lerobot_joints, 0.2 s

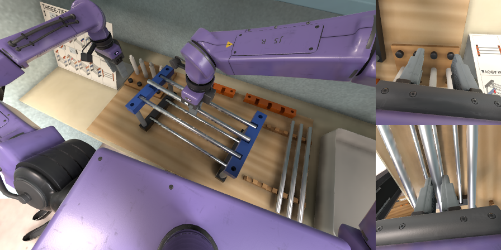R joints 132 2 67 100 109 76 -16, 368 90 218, 1 4 -100, 97 -24 0, 15. L joints 140 80 39 101 -49 -106 37, 461 459 173, 0 0 -100, 23 97 0, 49. Torso joints 739. Base. Head 20 64. Camera 109 22 634, 41 15 -90, 34 -94 0
{"right_j1.pos": 131.7, "right_j2.pos": 1.6, "right_j3.pos": 66.9, "right_j4.pos": 100.4, "right_j5.pos": 109.3, "right_j6.pos": 76.2, "right_j7.pos": -16.4, "right_grip.pos": 16, "left_j1.pos": 139.9, "left_j2.pos": 79.7, "left_j3.pos": 39.2, "left_j4.pos": 100.6, "left_j5.pos": -49.1, "left_j6.pos": -105.8, "left_j7.pos": 37.1, "left_grip.pos": 52, "t1.pos": 739.4, "forward.pos": 0.0, "left.pos": 0.0, "turn_left.pos": 0.0, "pan.pos": 20.0, "tilt.pos": 63.9}

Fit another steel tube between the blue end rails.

{"right_j1.pos": 131.1, "right_j2.pos": 1.6, "right_j3.pos": 66.4, "right_j4.pos": 100.8, "right_j5.pos": 108.9, "right_j6.pos": 75.2, "right_j7.pos": -15.7, "right_grip.pos": 0, "left_j1.pos": 139.9, "left_j2.pos": 79.7, "left_j3.pos": 39.2, "left_j4.pos": 100.6, "left_j5.pos": -49.1, "left_j6.pos": -105.8, "left_j7.pos": 37.1, "left_grip.pos": 52, "t1.pos": 739.5, "forward.pos": 0.1, "left.pos": 0.0, "turn_left.pos": 0.0, "pan.pos": 20.0, "tilt.pos": 63.9}
